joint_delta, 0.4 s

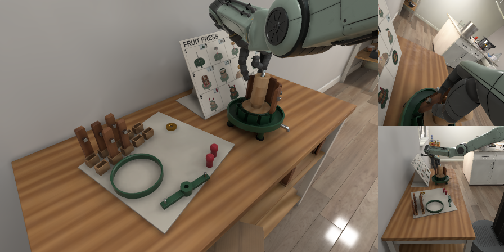R joints 26 55 37 -40 -99 91, 636 -418 178, -10 0 -100, -53 -85 5, 13, tips 19 34 148, 21 77 150, 8 54 75, -13 51 67. Torso joints 696. Base. Camera 231 245 518, 60 -51 -61, -66 -75 -1

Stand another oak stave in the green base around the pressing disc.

R501499505500497497505t500497500i499504500m500500500r500499500 B500500500
